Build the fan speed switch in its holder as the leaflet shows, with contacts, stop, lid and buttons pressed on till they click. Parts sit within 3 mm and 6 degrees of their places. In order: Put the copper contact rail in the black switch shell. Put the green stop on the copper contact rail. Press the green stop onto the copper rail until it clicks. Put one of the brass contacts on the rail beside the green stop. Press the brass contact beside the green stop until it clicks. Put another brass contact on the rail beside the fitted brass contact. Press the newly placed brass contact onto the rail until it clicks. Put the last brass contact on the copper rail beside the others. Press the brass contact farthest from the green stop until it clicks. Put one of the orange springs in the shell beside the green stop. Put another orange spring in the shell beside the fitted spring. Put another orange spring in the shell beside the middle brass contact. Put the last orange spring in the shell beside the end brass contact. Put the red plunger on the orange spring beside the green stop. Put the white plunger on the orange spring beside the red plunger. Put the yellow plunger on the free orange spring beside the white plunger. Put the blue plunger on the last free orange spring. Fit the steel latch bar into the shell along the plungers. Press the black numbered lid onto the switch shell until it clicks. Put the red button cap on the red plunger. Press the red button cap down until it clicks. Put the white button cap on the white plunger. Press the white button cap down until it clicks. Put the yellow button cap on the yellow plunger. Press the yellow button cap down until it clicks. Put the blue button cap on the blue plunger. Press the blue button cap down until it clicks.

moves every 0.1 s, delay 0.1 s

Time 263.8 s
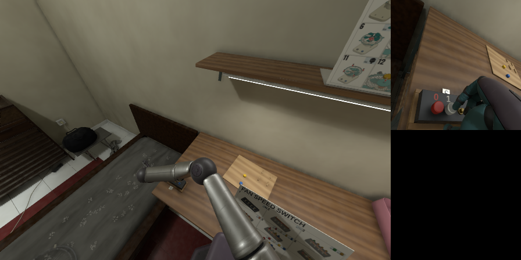C544 R458708353501600502582498557015t515525625i515566624m506543574r490540566l479539559e509612313

R512486499i500508502
R529481503i499507501
R549481509500501501500i500499499
R564488515500502501500i500496499
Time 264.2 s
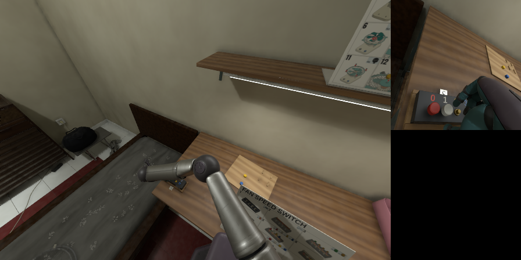C544 R462704352500600500582500557019t515525625i515574627m506543574r490540566l479539559e514607314

R572495521500502500500i500496499
R575499525499502500500
R576499527499502500500
R576499527500502500500i500499500
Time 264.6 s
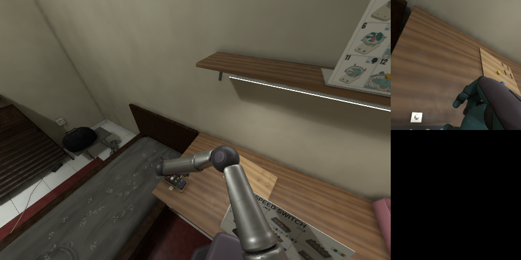C544 R483702358500600500583500556017t515525625i515570626m506543574r490540566l479539559e531599318

R577499527500502500500
R576499526500502499500
R577499526500502499500
R577499524500502500500
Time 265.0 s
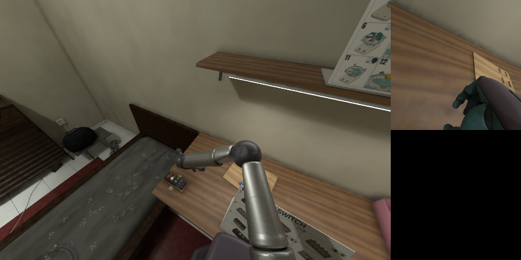C544 R511702369500600500584500554017t515525625i515570626m506543574r490540566l479539559e552594319

R578500520500502500500
R579499516501502500500
R580499511501502500500
R580499505500502500500
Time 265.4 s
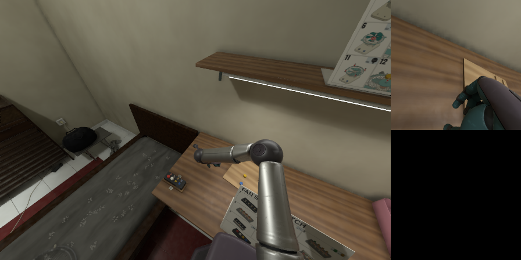C544 R534702376500600500586500552017t515525625i515570626m506543574r490540566l479539559e563592317

R580499497500502500500
R579499488500502500500
R575500479500502500500e544488477
R570502473501502500500
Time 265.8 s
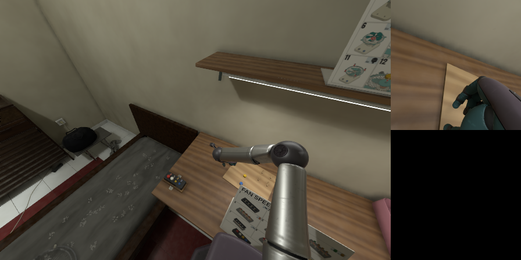C544 R563702375500600500587500550017t515525625i515570626m506543574r490540566l479539559e582587310

R561505472501502500500
R553510473500502500500
R541514478
R531518483
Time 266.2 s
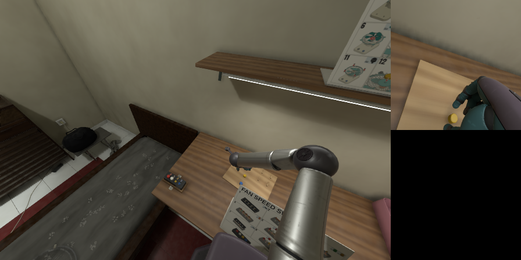C544 R583704367500600500588500548017t515525625i515570626m506543574r490540566l479539559e592585303

R519519489500501500500
R511516494
R505511497
hold
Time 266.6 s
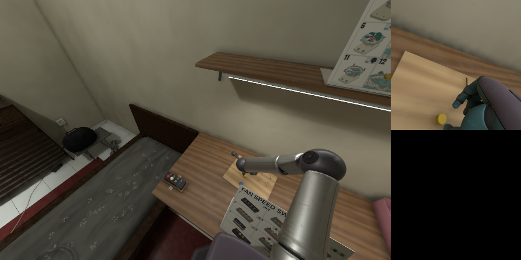C544 R589710364499600500588501547017t515525625i515570626m506543574r490540566l479539559e594587303

hold
hold
hold
R500506500
R499512501
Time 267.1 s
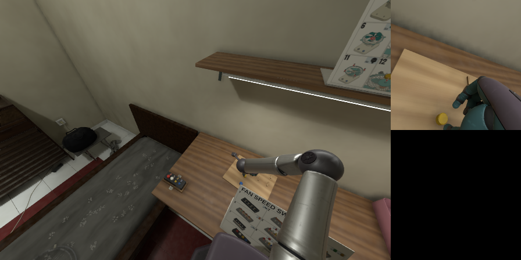C544 R590711364500600500588500547017t515525625i515570626m506543574r490540566l479539559e594588304

R499518501
R499518501
R500514500
R500510499
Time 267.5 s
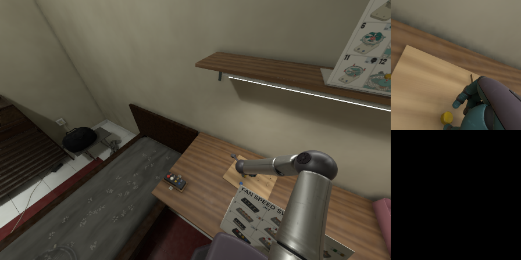C544 R590717365500600500588501547017t515525625i515570626m506543574r490540566l479539559e594593306

R500505499
hold
hold
hold
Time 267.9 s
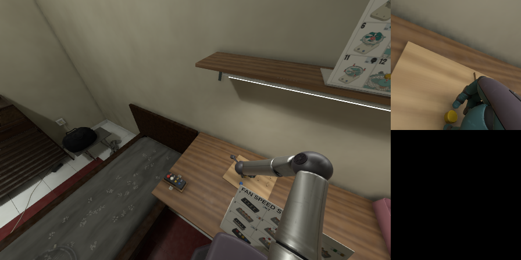C544 R590719365500600500588500547017t515525625i515570626m506543574r490540566l479539559e594594307

Rt500506500i500494500
hold
Rt499506500i500494500
Rt499505500i500493500
Rt500501499i500497499
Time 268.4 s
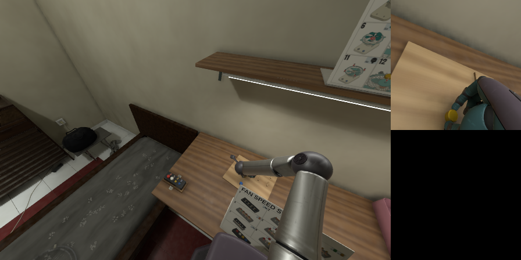C544 R590719365500600500588500547009t515530625i515564626m506543574r490540566l479539559e594594307

Rt501506498i501493498m500500499
Rt502512496i502489496m500500497r500500497l500500498
Rt501516495i502486495
Rm500500497r500500497l501500497
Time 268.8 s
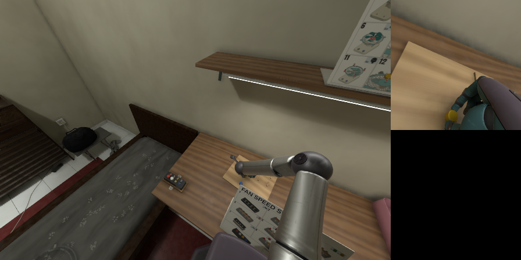C544 R589719365500600500588500547007t515531624i515562625m506544572r490540564l479539558e594594307

R500498499m500500497r500500497
R500494499m500500497r500500497l501501497
R500486499t502515496m500500497r500500497
R499477500
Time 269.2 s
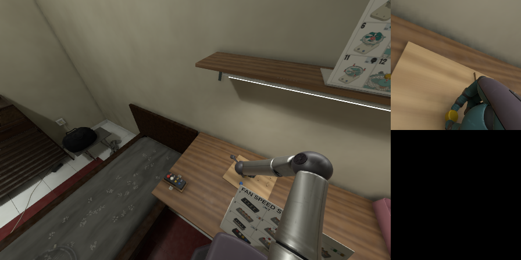C544 R589718365500600500588500547007t515531624i515562625m507544569r490540561l479539556e594594306

R492466503m500500497r500501497l500500498
R481460507500499500500
R463463516m500500497l500500498e483483502
R445471523500498500500e474494512
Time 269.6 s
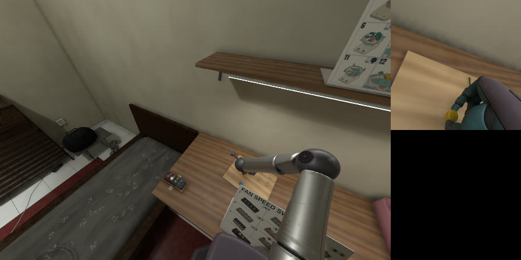C544 R586707366500600500588500547006t515532624i515562625m507544566r490540558l479540553e591585304

R431483526500498500500m500501498r499501499l500501499e466505520
R424492523500497500500e459512525
R419497515e457514524
R418499506500497500500m500500499r500501499l500501499
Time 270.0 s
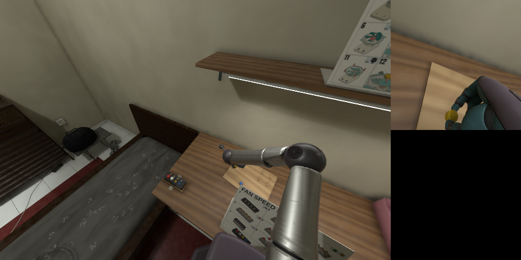C544 R567702374500600500587500549007t515532624i515562625m507545564r490541557l479541552e582586309

R417499497
R418499489500498500500
R418499482500498500500
R420499477501497500500
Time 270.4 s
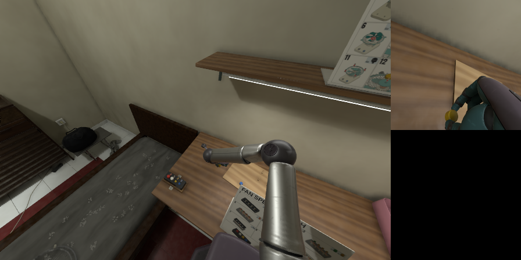C544 R540702374500600500586500551007t515532624i515562625m507545563r490542556l478542551e568590316

R421499472
R422500469500497500500
R422500467
R423499467500498500500
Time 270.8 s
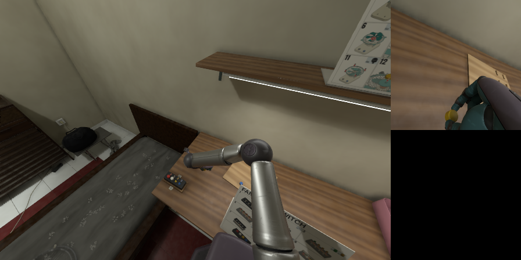C544 R513702366500600500584500554007t515532624i515562625m507545563r490542556l478542551e552593318

R425499468500498500500
R429499470500498500500
R435499475500498500500
R443500479500498500500
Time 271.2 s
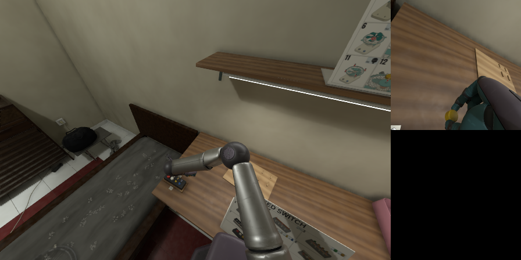C544 R488702356500600500583500556007t515532624i515562625m507545563r490542556l478542551e534597318

R454504485
R464508490
R478512495
R489512498
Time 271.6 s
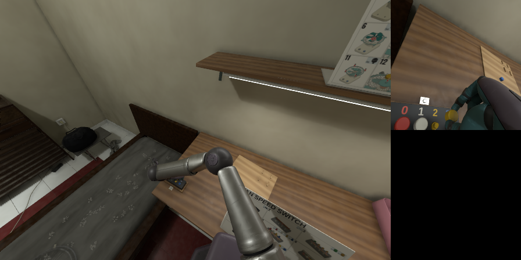C544 R470703351501600500582500557007t515532624i515562625m507545563r490542556l478542551e520603316

R497509499
R500504499501499501500
hold
R501499499
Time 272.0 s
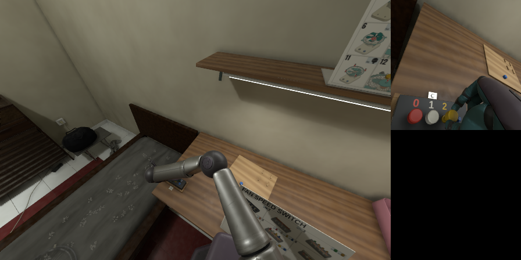C544 R469706350500600500582500558007t515532624i515562625m507545563r490542556l478542551e519605316

R501499499500500500500
hold
hold
R500499499
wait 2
R500501499
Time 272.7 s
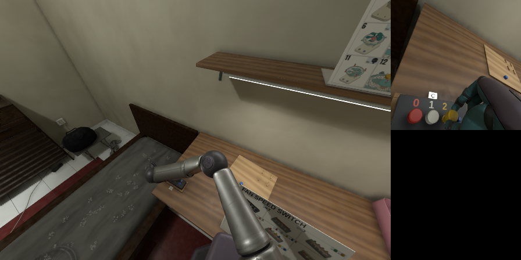C544 R469706351500600500582500558007t515532624i515562625m507545563r490542556l478542551e519605316

R500504499
R500506499
R500507499
R500506499
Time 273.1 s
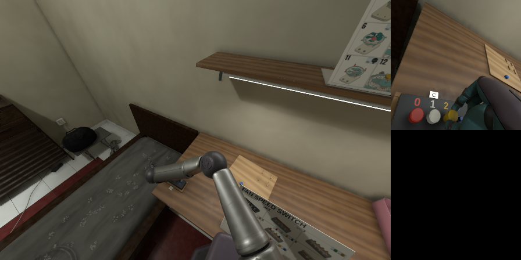C544 R469708351500600500582500558007t515532624i515562625m507545563r490542556l478542551e518606316

hold
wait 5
Rt501510497i501491497r500501500
Rt500502500i500498500r500501500
Rt500498500i500501500r500499500
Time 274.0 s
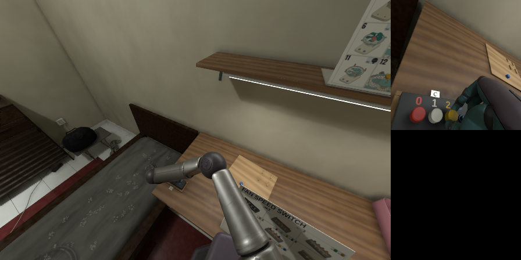C544 R469709351500600500582500558007t515532624i515562625m507545563r490542556l478542551e518607316

Rt500496500i500503500r500499500
Rt500494500i500505500m500500501r500499501l500500501
Ri500505500m500499505r500499504l500499504
Ri500503500m500499506l500499503
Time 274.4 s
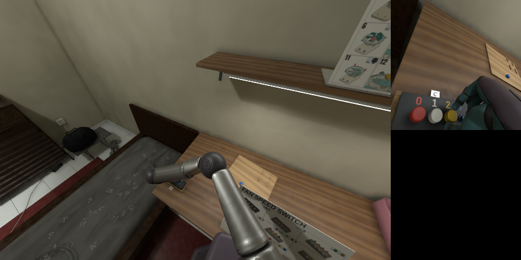C544 R469709351500600500582500558014t515526625i515567626m507545563r490541557l478542551e518607316

Rt500499500m500500506r500499507l501498505
R500497499m500500503l500500503
R500490499m499500502r500500504l500500503
R499485497m499500502r500500502l500500502
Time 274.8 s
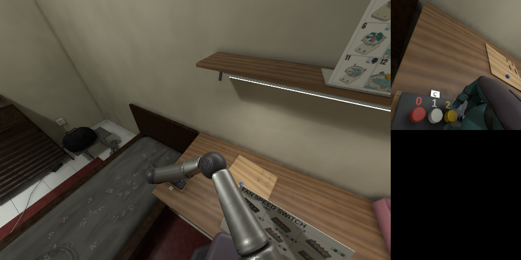C544 R469709351500600500582500558017t515525625i515569626m507544570r490540564l478540557e518607316

R494486493
R489492488m500500502r500500501
R488497488m500500502l501500501
R490500490m500500502
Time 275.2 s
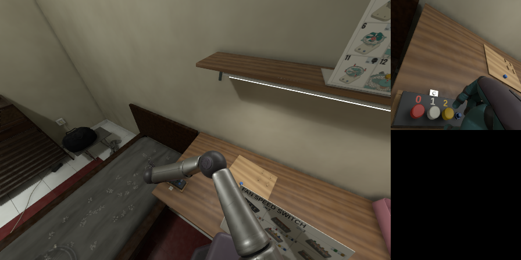C544 R466705348500600500582500558017t515525625i515569626m506543572r490540566l478540558e517605315

R495503494m500500502
R499506497l500499501
R501508499
R502509500
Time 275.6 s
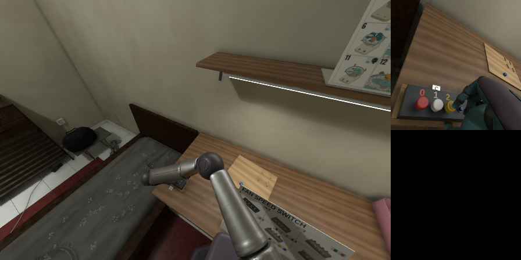C544 R465707347500600500582500558017t515525625i515569626m506543574r490540566l479539559e516606314

R502511500
R502513499
R501513498
hold
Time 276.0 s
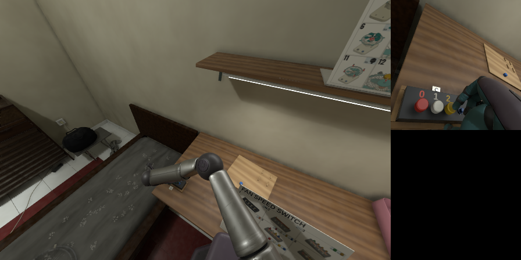C544 R465708348501600502582498557015t515525625i515566624m506543574r490540566l479539560e515607315

Ri499504502
hold
Ri499505502
Ri500506502
R500505497
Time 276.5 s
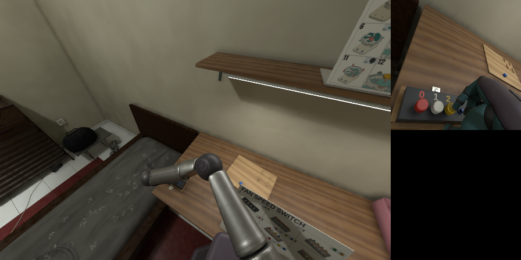C544 R465708349501600502582497557015t515525625i515566624m506543574r490540566l479539560e514607315

R501494498i500507502
R513486502497502501500i500508502
R531481508498505501500
R551481514499510501500i500499500
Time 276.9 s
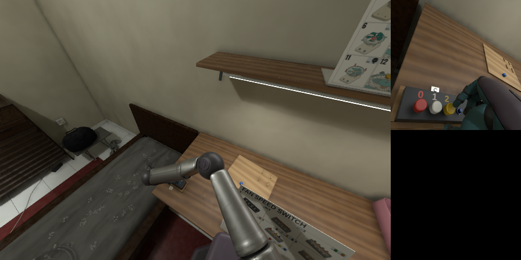C544 R467705348501600500582499557019t515525625i515573626m506543574r490540566l479539560e516606314

R565488519500514501500i500496499
R573492522500518500500
R576493523500519500500
R577490522500520500500
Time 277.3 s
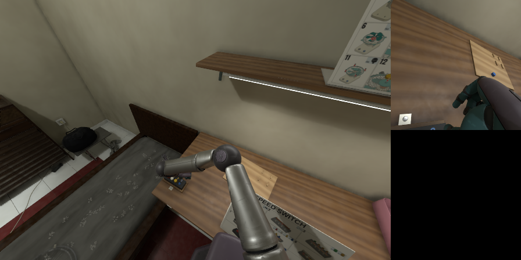C544 R490701356500600500592500540017t515525625i515570626m506543574r490540566l479539560e534598318

R577488522500519500500
R577486522500519500500
R577485522500519500500
R577483522500520499500
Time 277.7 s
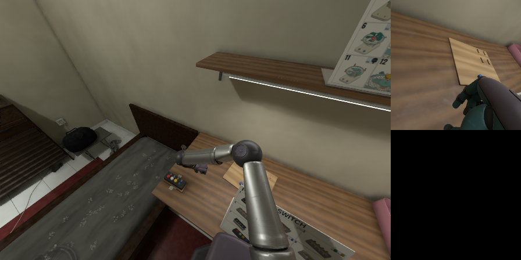C544 R516697364500600500598500519017t515525625i515570626m506543574r490540566l479539560e551594319

R577482522500520499500
R576481520500519499500
R577482518500519500500
R578485513500519500500
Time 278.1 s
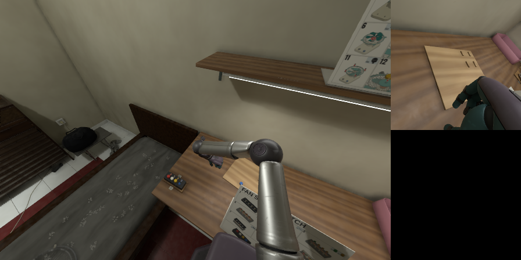C544 R538692370500600500600500499017t515525625i515570626m506543574r490540566l479539560e561591317

R580488508500520500500
R577497494500519500500
R571506478500519500500
R556518462500518500500
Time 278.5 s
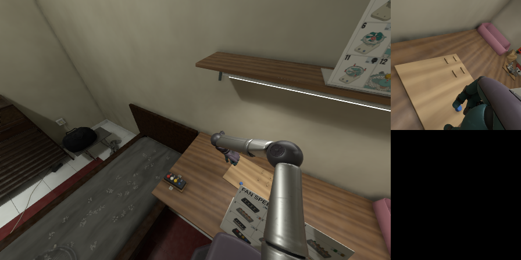C544 R563689372500600500597500477017t515525625i515570626m506543574r490540566l479539560e574590314

R539527451500518499500
R524534450500517500500
R515536455500515500500e521513495
R511535465500512500500
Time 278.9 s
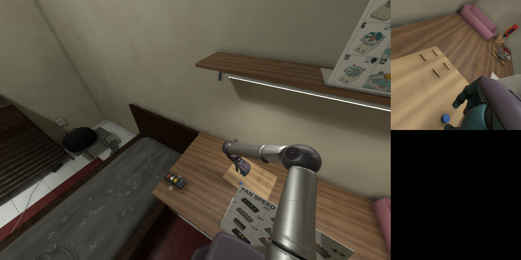C544 R576698358500600500591500458017t515525625i515570626m506543574r490540566l479539560e584589310

R508532475500510500500
R505526485500507500500
R502520492500505500500
R501512496500503500500
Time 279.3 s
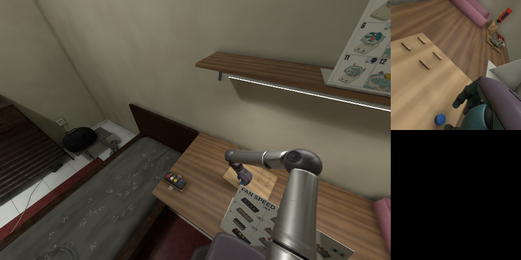C544 R579709350500600500586500448017t515525625i515570626m506543574r490540566l479539560e589595310

hold
hold
hold
hold
R501506500
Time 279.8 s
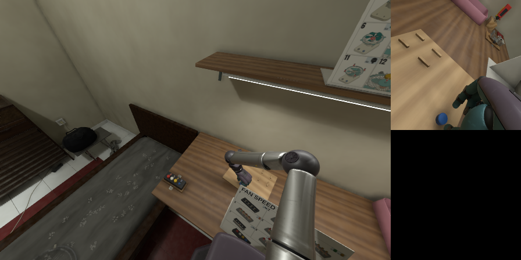C544 R579711350500600500585500447017t515525625i515570626m506543574r490540566l479539560e589597310

R502512501
R502517501
R502517501
R501515500
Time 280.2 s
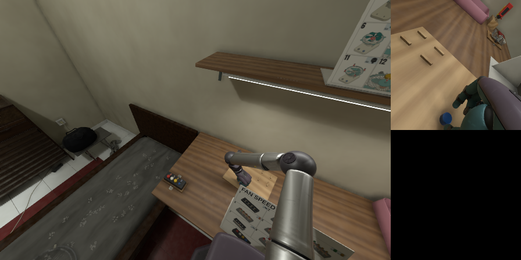C544 R579715350500600500585500447017t515525625i515570626m506543574r490540566l479539560e588600311

R501511500
R500506499
hold
hold
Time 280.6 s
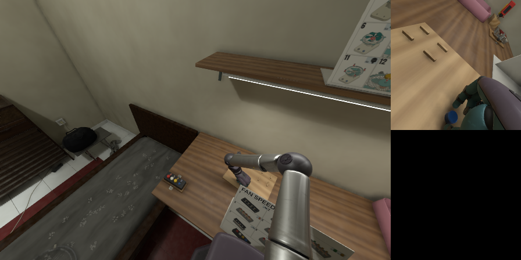C544 R580719350500600500585500447017t515525625i515570626m506543574r490540566l479539560e588603312

hold
Rt500505500i500494500
hold
Rt500505500i500494500
Rt500505500i500494500
Rt500505500i500494500
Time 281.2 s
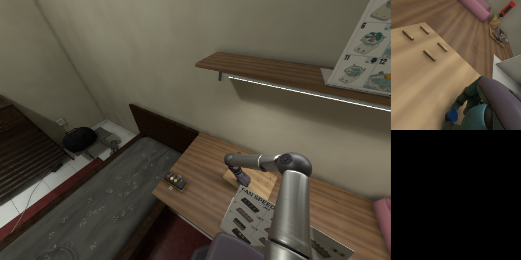C544 R579719350500600500585500447009t515530625i515564626m506543574r490540566l479539560e588603312

Rt500503499i500496499
Rt501508497i502491497m500500498r500500498l500500498
Rt501514495i502486495m500500497r500500497l501500497
R500498499t501515495i502486495m500500497r500500497
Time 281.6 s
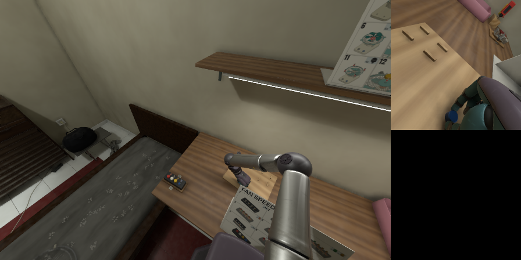C544 R580719350500600500585500447008t515530625i515562626m506544574r490540566l479539559e588603312

R500496499t501516495i502486495m500500497r500500497l501501497
R500491499m500500497r500500497
R501483499m500500497r500500497l500500498
R499472503500498500500t502515496m500500497r500500497l500500498
